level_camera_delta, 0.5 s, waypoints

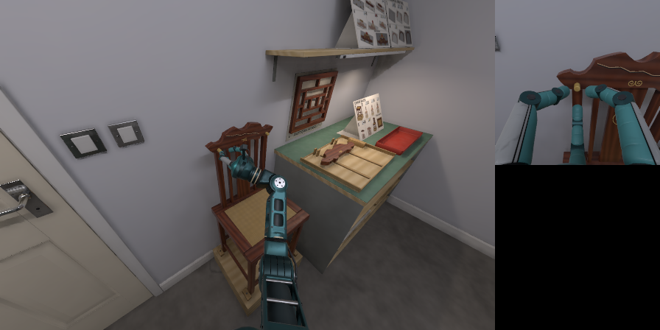R -84 375 587, -60 0 80, 70 50 52, 30, tips 0 -23 153, 20 12 152, -20 12 153. Base. Head 67 36. Camera 607, 0 59 81, 100 0 0

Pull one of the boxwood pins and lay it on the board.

R463512548500500500500t500501500i500500500m500500500 E499500
